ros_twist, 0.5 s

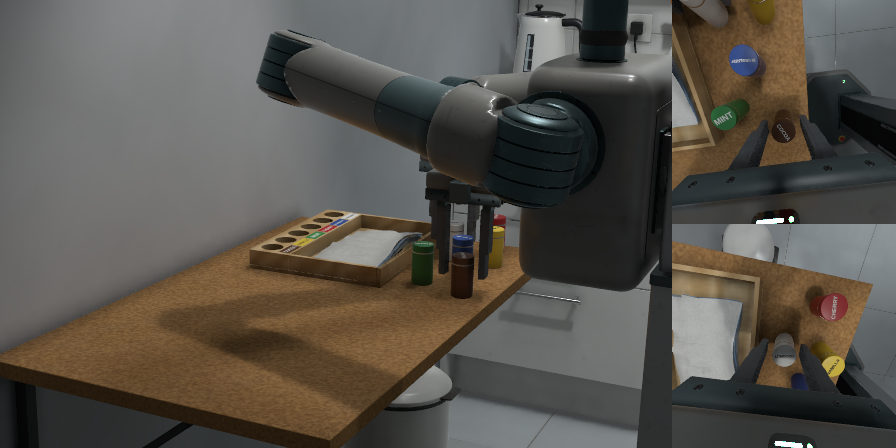R 395 -369 809, 0 0 -100, -100 -4 0, 58. L 302 -173 808, -1 0 -100, -100 -4 1, 58. Base. Camera -316 1546 1365, 43 -86 -26, -89 -45 1

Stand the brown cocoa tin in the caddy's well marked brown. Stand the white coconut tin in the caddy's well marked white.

right_twist: {linear: {x: -0.002, y: 0.000, z: -0.001}, angular: {x: -0.01, y: 0.00, z: 0.00}}
right_gripper: {position: 0.046}
left_twist: {linear: {x: 0.000, y: 0.002, z: 0.000}, angular: {x: 0.00, y: 0.00, z: 0.00}}
left_gripper: {position: 0.046}
cmd_vel: {linear: {x: 0.000, y: 0.000}, angular: {z: 0.000}}
